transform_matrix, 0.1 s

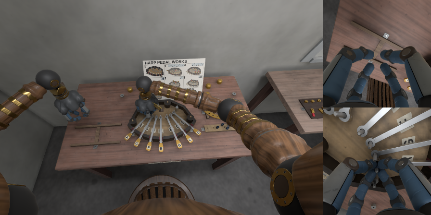R 594 46 90, 0 0 -100, -4 100 0, 12, tips 0 -16 179, 16 0 179, -1 16 178, -16 0 177. L 552 423 197, 0 0 -100, 96 -29 0, 27, tips 0 23 179, 23 0 179, 0 -23 178, -24 0 179. Base. Head -4 58. Camera 106 -2 934, 52 -4 -85, -8 -100 0
right matrix: -0.999 -0.043 0.003 0.594 -0.043 0.999 0.001 0.046 -0.003 0.001 -1.000 0.090; gripper: 0.012; thumb: 0.000 -0.016 0.179; index: 0.016 0.000 0.179; middle: -0.001 0.016 0.178; ring: -0.016 0.000 0.177
left matrix: 0.292 0.956 0.000 0.552 0.956 -0.292 0.000 0.423 0.000 0.000 -1.000 0.197; gripper: 0.027; thumb: 0.000 0.023 0.179; index: 0.023 0.000 0.179; middle: 0.000 -0.023 0.178; ring: -0.024 0.000 0.179
base: 0.000 0.000 0.000
head: -0.076 1.013

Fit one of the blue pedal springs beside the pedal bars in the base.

right matrix: -0.999 -0.043 0.006 0.594 -0.043 0.999 0.002 0.046 -0.006 0.002 -1.000 0.085; gripper: 0.000; thumb: 0.000 -0.012 0.177; index: 0.012 -0.001 0.177; middle: -0.001 0.011 0.176; ring: -0.013 0.001 0.176
left matrix: 0.292 0.956 0.000 0.552 0.956 -0.292 0.001 0.423 0.001 0.000 -1.000 0.197; gripper: 0.028; thumb: 0.000 0.023 0.178; index: 0.023 0.000 0.178; middle: 0.000 -0.024 0.179; ring: -0.023 0.000 0.179
